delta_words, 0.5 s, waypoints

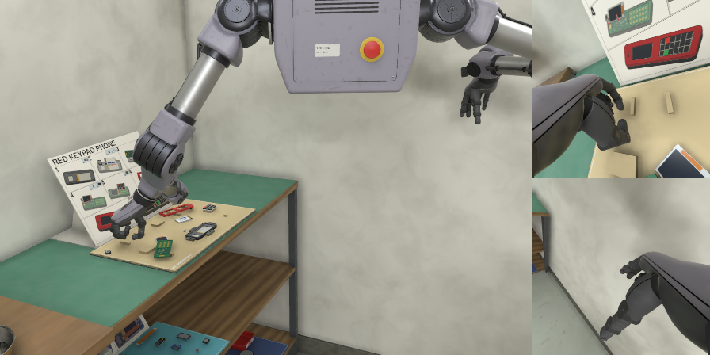R 631 303 1554, 0 100 0, 6 0 100, 96, tips 15 -12 123, 26 105 124, 5 106 125, -16 106 122, -40 102 103. L -422 618 1377, 1 100 1, 100 -1 7, 7, tips 15 -31 109, 22 -62 109, 5 -43 74, -11 -40 66, -27 -38 59. Base. Camera 648, -1 30 95, 100 2 0

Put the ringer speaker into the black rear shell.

R right 0 L left 53 down 9 near 41 tipnear 1 ccw 31 close 1t500500500i500500500m500500500r500500500l500500500 B500500500
